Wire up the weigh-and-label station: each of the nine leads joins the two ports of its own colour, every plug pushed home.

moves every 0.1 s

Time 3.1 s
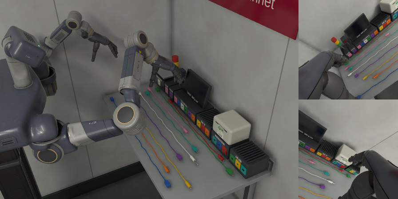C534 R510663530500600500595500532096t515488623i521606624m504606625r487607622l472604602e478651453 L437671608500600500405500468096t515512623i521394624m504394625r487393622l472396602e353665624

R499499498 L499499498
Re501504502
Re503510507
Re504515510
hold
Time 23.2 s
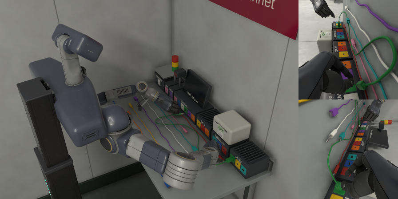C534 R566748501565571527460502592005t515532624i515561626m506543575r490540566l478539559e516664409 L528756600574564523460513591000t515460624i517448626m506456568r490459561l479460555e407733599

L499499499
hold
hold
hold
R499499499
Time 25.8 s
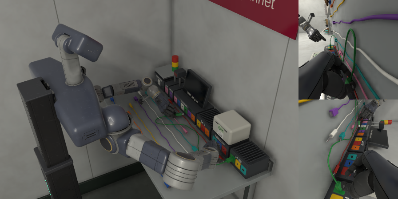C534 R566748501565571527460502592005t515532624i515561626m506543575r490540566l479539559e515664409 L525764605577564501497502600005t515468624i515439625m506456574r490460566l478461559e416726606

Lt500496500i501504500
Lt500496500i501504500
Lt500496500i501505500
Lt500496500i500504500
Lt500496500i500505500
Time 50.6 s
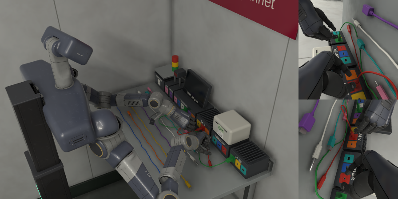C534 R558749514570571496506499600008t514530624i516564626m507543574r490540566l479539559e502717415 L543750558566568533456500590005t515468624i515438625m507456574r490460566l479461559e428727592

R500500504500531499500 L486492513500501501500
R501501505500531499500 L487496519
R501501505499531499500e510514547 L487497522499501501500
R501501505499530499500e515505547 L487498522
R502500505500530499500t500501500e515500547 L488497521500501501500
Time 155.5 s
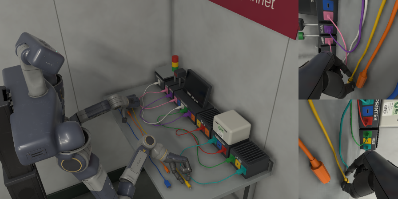C534 R528764487531571437591498542005t514532624i515562626m507544574r490540566l479539560e459744438 L463764627479571567405502468004t515467624i516439626m507456574r490459566l478461560e378746562

hold
Ri501494500 Li501506500
Rt500504500i501493499 Lt500496500i501507499
Rt500504500i501493499 Li501507499
Rt500502500i501494499 Lt500501500i500503499
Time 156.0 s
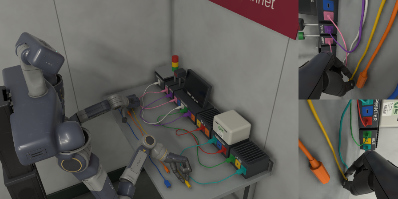C534 R528764487531571437591498542000t515537625i516556626m507544574r490540566l479539560e460744438 L463764627479571567405502468000t515463625i516444626m507456574r490459566l478461560e378746562

Rt501504498i501494498m500500499r500500499l500500499 Lt501496499i501506498m500500499r500500499l500500499
Rt500506498i501492498m500500497r500500498l500500498 Lt501496498i501505498m500500497r500500497l501500497
Rr500500497l501500497 Lt501494498
Rm500500497r500500497 Li501505499m500500497r500500497
Rm500500497l500501498 Lt500496499i501506498m500500497r500500497l500499498
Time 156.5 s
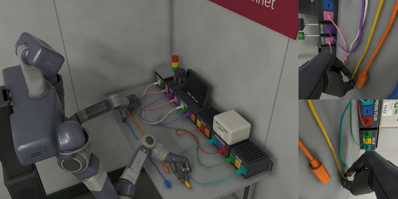C534 R528764487531571437591498542000t515537625i516554626m507544571r490540563l479539557e459744438 L463764627479571567405502468000t515463624i516445626m507456571r490459563l479461557e378746562

hold
Ri501493498r500501498l500501499
R498495501500499500500 L500495498500501500500
R497486503500497500500 L501486495500502500500e498497507
R496474506500492500500 L503474490501507500500e496495511
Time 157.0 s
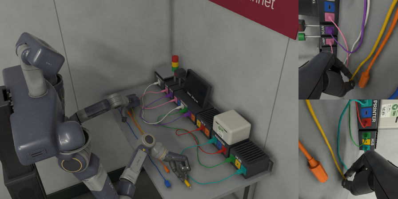C534 R528762488532571437590498544000t514537625i516554626m507544569r490541561l479540555e460744438 L464762626480571568405502470000t515464624i516446625m507456569r490459561l479460555e377745563

R496465508500485500500 L507464484500515500500
R502469507500479500500e504498488 L517467475500521500500
R514481503499476500500e500498481 L532480466500524500500
R523491499499475500500e495499478 L543492460500524500500
R528496497500474500500e495498477 L547496459500524500500
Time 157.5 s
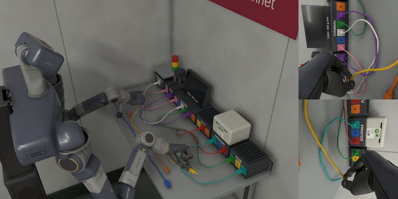C534 R533749491553570453567499575000t514537625i516554626m507544569r490541561l479540555e460743431 L478749611506571571400502507000t515464624i516446625m507456569r490459561l479460555e378741573

R528498496500474500500e500496476 L546498459500524500500
R528498496500474500500e507490474 L546497460500524500500
R528497496501474500500 L546497460500524500500
R529497496501474500500 L547497460500524499500
R529498496500474500500 L547497460500524499500
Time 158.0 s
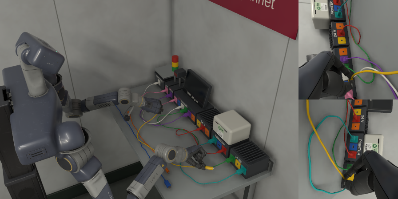C534 R550748491569570484523499597000t514537625i516554626m507544569r490541561l479540555e465736416 L505748589536570561414500550000t515464624i516446625m507456569r490459561l479460555e392731586

R530498496500474501500 L547497461500524500500
R530499496500474501500 L547497462499524500500
R531498495500474500500 L547498462499524499500
R530502499500476500500 L544503470500523499500
R529511504501479500500 L538513484500520500500
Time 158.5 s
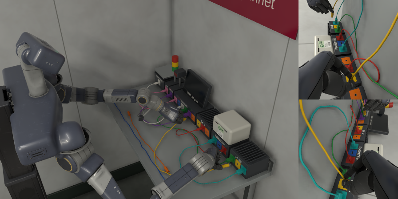C534 R567748490568571516477501597000t514537625i516554626m507544569r490541561l479540555e481719409 L531748567558571540444499583000t515464624i516446625m507456569r490459561l479460555e415716592

R523518507501483500500 L530518497499515499500
R516517507500488499500 L520518505499510499500
R508511505500494499500 L509512506500505499500
R502504502 L501505502500502499500
hold
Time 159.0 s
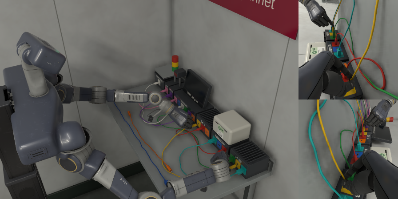C534 R575756493564571529459500591000t514537625i516554626m507544569r490541561l479540555e488717419 L542756567564571529458500591000t515464624i516446625m507456569r490459561l479460555e423715588

hold
hold
hold
R498500500500499500500
R498499501 L498499501
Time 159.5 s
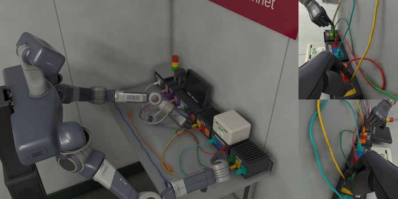C534 R575756493564571530458500591000t514537625i516554626m507544569r490541561l479540555e488717419 L542756567564571529458500591000t515464624i516446625m507456569r490459561l479460555e423715588

hold
L499499501
hold
hold
R498499500500501499500 L500500500501498499500
